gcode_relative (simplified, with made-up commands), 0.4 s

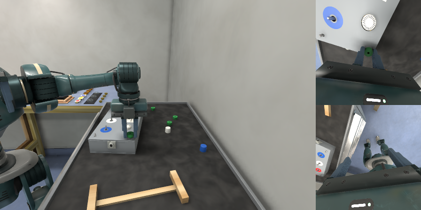R 284 52 1300, 0 0 -100, 0 -100 0, 110. L 375 387 1156, 1 0 -100, 61 79 0, 23. Base. Camera 778 104 1457, -65 66 -37, 70 71 3

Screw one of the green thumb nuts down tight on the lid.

T2 G91 G1 X0.1 Y-0.1 Z0.0 A0.5 B0.3 C-2.9 S11.7
